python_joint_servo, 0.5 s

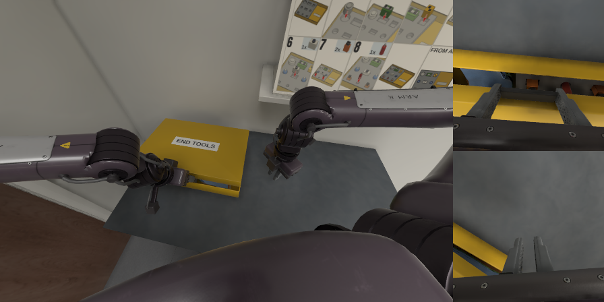R joints 125 66 -127 135 -77 6 49, 342 -253 121, 0 1 -100, -96 -27 0, 15. L joints 113 38 -117 132 -58 -17 153, 419 73 121, 37 -19 -91, 45 89 -1, 80. Torso joints 656. Base. Head -15 52. Camera 130 -19 600, 59 -16 -79, -26 -97 0
right.servo_j([2.182, 1.153, -2.215, 2.358, -1.346, 0.113, 0.864])
right.gripper.move(0.015)
left.servo_j([1.969, 0.656, -2.037, 2.296, -1.008, -0.298, 2.672])
left.gripper.move(0.080)
torso.move(0.656)
base.move(0.000, 0.000, 0.000)
head.move(-0.263, 0.906)

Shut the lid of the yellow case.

right.servo_j([2.184, 1.158, -2.215, 2.362, -1.347, 0.112, 0.863])
left.servo_j([1.926, 0.605, -2.050, 2.272, -1.022, -0.310, 2.701])
left.gripper.move(0.074)
head.move(-0.261, 0.907)
